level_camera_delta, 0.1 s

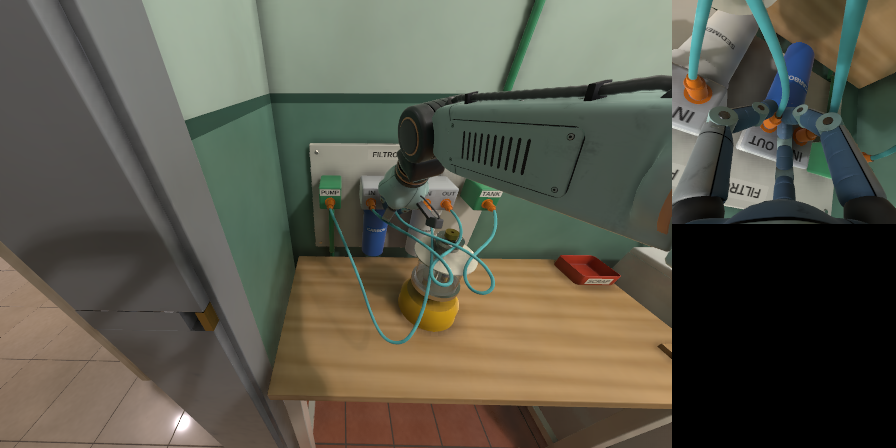R 132 275 457, 0 83 56, -100 -1 1, 7, tips 0 -16 146, 1 3 143, -12 8 148. Base. Camera 524, 0 57 82, 100 0 0

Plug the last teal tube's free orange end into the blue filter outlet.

R498502509501499500493t500510496i496492496m499497500 B500500500
